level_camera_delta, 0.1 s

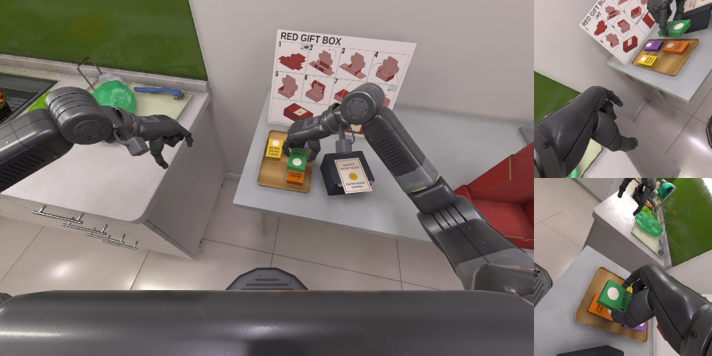R 89 485 374, 0 100 0, -96 0 29, 29, tips 15 16 124, 15 76 125, 6 45 63, -10 43 56, -22 42 51. L -234 441 349, 0 100 0, -57 0 -82, 47, tips 15 -5 125, 15 -89 125, 6 -44 74, -10 -40 66, -22 -39 59. Base. Head 0 58. Camera 1455, 0 85 53, 100 0 0

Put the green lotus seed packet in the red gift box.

R559492492500518500485t501515498i502486498m500500500r500500500l500500500 L499500500500500500499t500499500i500500500m500500500r500500500l501501500 B500500500
